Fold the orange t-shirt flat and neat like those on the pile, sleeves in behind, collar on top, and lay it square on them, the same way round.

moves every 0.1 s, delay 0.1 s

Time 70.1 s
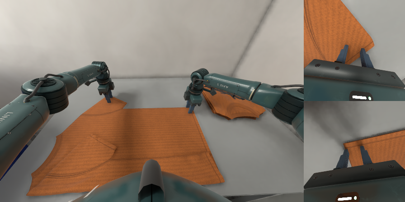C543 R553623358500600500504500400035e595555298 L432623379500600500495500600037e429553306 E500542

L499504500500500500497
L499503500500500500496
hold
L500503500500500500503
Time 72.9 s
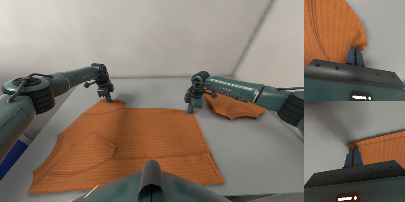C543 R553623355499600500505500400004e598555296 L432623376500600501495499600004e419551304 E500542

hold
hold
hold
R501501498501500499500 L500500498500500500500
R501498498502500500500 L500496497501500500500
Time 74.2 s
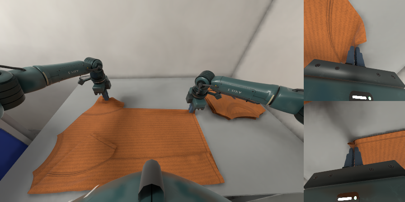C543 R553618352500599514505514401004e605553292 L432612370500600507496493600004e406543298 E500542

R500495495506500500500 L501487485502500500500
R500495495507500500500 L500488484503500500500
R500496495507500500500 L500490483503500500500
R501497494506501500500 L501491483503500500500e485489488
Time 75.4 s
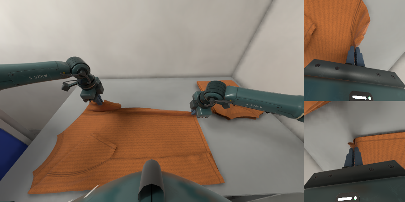C543 R553614345498592539504539408004e616552282 L433602348499598520496480598004e386533281 E500542

R500500499 L500500495
hold
L500500500
hold
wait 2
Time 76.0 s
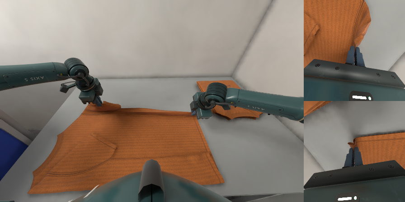C543 R553614344498592540504540409004e616552281 L434602347499598520496480598004e385533281 E500542

L500500500501500500500
hold
L500500501
R500500502 L499500502 B498499500
R499500504 L499500504 B496498501
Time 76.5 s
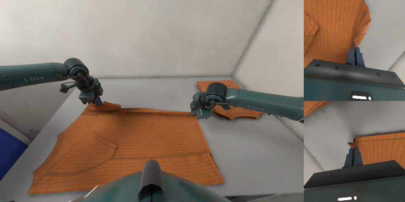C543 R553614344498592540504540409004e616552281 L434602347499598521496479598004e385533280 E500542

R499500505 L499500506 B494498501
R498500507 L498500509 B492497501
R498500509501501500500 L498500510 B491496502
R497499510 L498499511 B490495502
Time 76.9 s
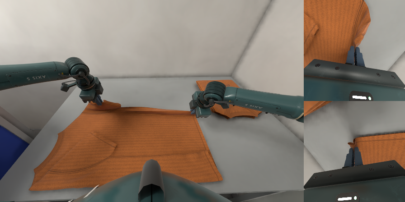C543 R553614347498592540504540409004e615552283 L433602350499598521496479598004e387534282 E500542

R497500511 L497500513500501500500 B488495502
R497500512e493497508 L497500515 B487495502
R497499512 L497499515 B486495503
R497499513500501500500 L497500515 B486494503
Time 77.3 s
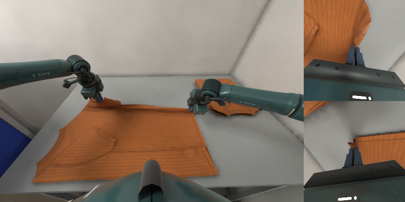C543 R551614351499591541503541409004e612552286 L432602355500598521497479598004e388534284 E500542

R496500513 L497500516 B485494503
R497500514 L497500516501501500500 B485494502
R497500514 L497500515 B486494502
R497500513501501500500 L497500515 B487494503
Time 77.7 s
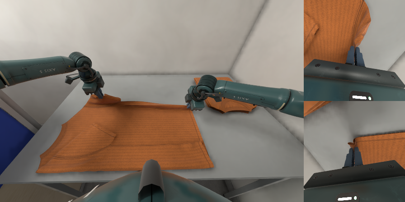C543 R550613358499591540503540409004e608552289 L430601363500598521497479598004e393535288 E500542

R497500512 L497500514500501501500 B487495503
R498500510 L497500512 B488496502
R498499509 L498499511 B489496501
R498500508 L499500510 B491496501
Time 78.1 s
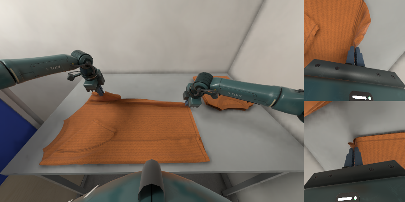C543 R549613363499591541502541409004e605552292 L429601369499598521499479598004e396536291 E500542

R499500507 L499501508 B493497502
R499500505 L498500506 B495498501
R499500503 L498500504 B497499501
R500500502500501500500
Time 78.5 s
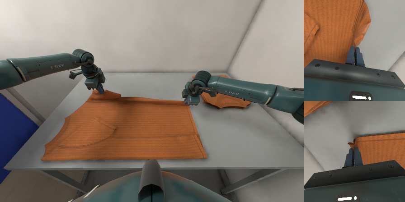C543 R548613365499591541502541409004e603552293 L428601372499598521498479598004e398537293 E500542

hold
hold
hold
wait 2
R500500499501500500500 L500500496501500500500
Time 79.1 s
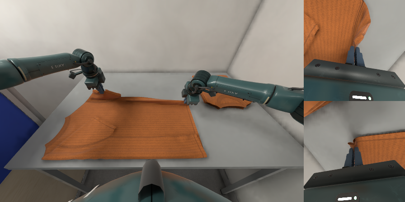C543 R548613366500591541501541409004e603552294 L428601372499598521498479598004e398537293 E500542

R500499497502500500500 L500500491
R500499496503500500500 L500499488502500500500
R501499496503500500500 L501499486502500500500
R501499495503500500500 L501500484503500500500
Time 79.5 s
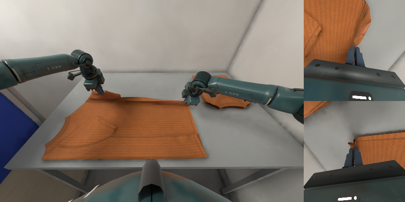C543 R548613365500590543501543410004e604552293 L428601369499597523499477597004e395536290 E500542

R500499494504500500500 L501500483503500500500
R500500494504500500500 L500499481503500500500
R500500494504500500500 L500499480503500499500
R501500493505500500500 L501500479503500499500
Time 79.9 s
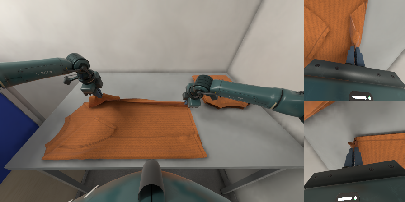C543 R548613362499587548501548413004e607553290 L429601360499596528499472596004e387535283 E500542

R501500493505500500500 L501501478503500500500
R500500494505500500500 L500502478504500500500
R500501494505500500500 L499504478504500500500
R500502493505500500500 L500506478504500500500
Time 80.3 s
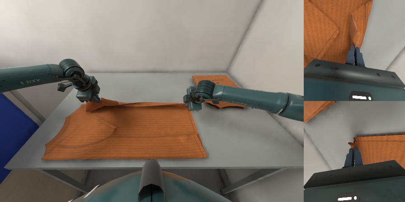C543 R548613360499584554501554416004e609553288 L429601352500595532499468595004e382536277 E500542

R500502493504500500500 L501507479504500500500
R500502494504500500500 L500508480503500500500
R500503494505500500500 L500508481503500500500
R500503494505500500500 L500509483503500500500e493503488
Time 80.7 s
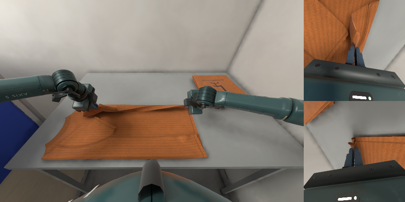C543 R548613356499580560501560420004e612555285 L429605342499592538498462592004e376538269 E500542

R500503494504500500500 L500510485503500500500e494502490
R500503495503500500500 L500509487
R500503496503500500500 L500509488502500500500
R500504497503500500500 L500509490502500500500
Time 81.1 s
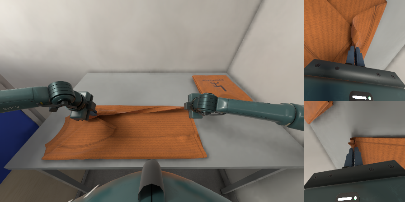C543 R548615354499576565501565424004e613557283 L429609335499591542498458591004e374540265 E500542

R500502498 L500507493502500500500
R500501498501500500500 L500504496
hold
hold
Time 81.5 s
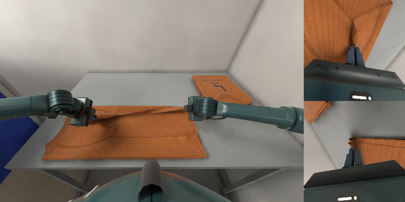C543 R548616353499575567501567425004e614558283 L429611333500590544498456590004e373541264 E500542

hold
hold
hold
L500500500
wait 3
L500501498
R500501499 L500502497
L499503495499500500500
